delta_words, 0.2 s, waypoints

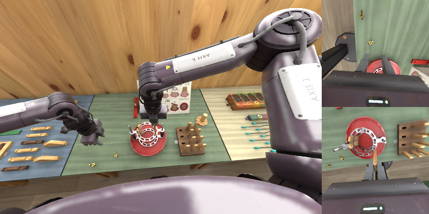R -31 472 268, 0 100 -1, 100 0 1, 9. L -315 554 215, 0 100 1, -7 -1 100, 34. Base. Camera 775, 0 79 62, 100 0 0

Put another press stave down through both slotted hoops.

R left 49 up 5 away 2 ccw 15 close 9 L left 1 down 1 tipaway 0 B500500500
